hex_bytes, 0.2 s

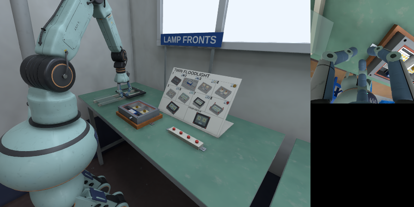R -220 353 932, 0 100 0, 67 0 -74, 24, tips 0 -20 147, 18 10 147, -17 10 147. Base. Camera 450, 0 41 91, 100 1 0

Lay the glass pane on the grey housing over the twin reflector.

800800800800800800D498008008008008008008008008007BE9847FF
